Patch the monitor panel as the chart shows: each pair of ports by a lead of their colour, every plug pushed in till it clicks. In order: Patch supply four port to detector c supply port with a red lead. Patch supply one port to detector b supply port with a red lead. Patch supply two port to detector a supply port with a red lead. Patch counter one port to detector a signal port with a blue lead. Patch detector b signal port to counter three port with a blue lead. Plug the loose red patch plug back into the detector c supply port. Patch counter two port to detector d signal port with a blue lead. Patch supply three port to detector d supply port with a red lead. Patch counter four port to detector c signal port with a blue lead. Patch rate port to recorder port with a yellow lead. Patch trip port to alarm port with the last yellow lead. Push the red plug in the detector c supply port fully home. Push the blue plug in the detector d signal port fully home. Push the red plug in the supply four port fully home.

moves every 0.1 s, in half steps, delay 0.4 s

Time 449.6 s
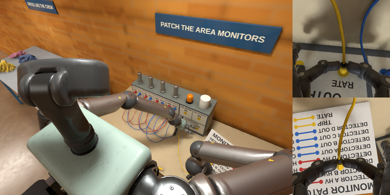C542 R564718346545582536444495583009t500484629i523578645m500510632r477577645e591616297 L550753438537584540422505562008t500518630i523422645m500492632r477422645e464644402

L496496499t500483490i500494497m500521483r500494497
L495496497t500494496i500486492m500504494r500486492
L495498495t500502500i500481489m500491499r500482489
L494498489t500503500i500484489m500489499r500483489
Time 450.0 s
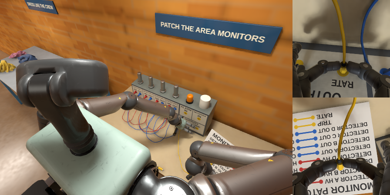C542 R564718346545582536444495583009t500484629i523578645m500510632r477577645e591616297 L550753438537584539422505562008t500518630i523422645m500492631r477422645e465644402

L493498485t500504500i500488491m500488501r500487490
L492498491t500503499m500494500
Lm500499500
L496498501t500500499i500496496r500496496
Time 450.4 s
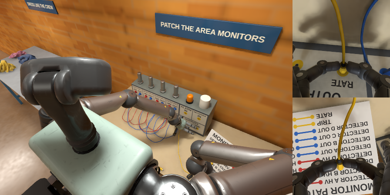C542 R565718346545582536444495583009t500484629i523578645m500510632r477577645e591616297 L550753438538584540422505562009t500517629i523410638m500491630r477410639e464643403

Lr500496496
L495496497t500501500m500498500
L490484490t500502500i500496497
L485472482
